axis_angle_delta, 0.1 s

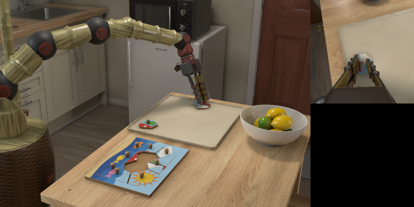R 759 456 49, 38 -23 -90, -50 -87 1, 26. Base. Camera 903 -1303 743, -19 91 -38, 98 20 0

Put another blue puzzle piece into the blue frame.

position: 0.0 0.0 -0.5; rotation: 0.58 -0.81 0.10 0.4; gripper: 0.0
base: 0.0 0.0 0.0
